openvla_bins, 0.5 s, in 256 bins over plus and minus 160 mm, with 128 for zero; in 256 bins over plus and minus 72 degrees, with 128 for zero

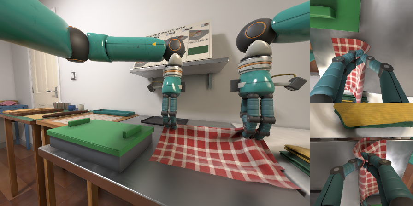R 242 72 259, -1 100 2, -37 2 -93, 0, tips 0 -6 146, 12 6 148, -12 3 147. L 53 67 334, -2 100 3, 37 -2 93, 0, tips 0 6 145, 12 -3 146, -12 -2 147. Base. Head 24 4. Camera 160, 0 -100 -7

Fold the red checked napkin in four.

149 156 181 128 128 128 0 128 128 128 128 128 128 128 128 128 148 157 181 128 128 128 1 128 128 128 128 128 128 128 128 128 128 128 128 128 128
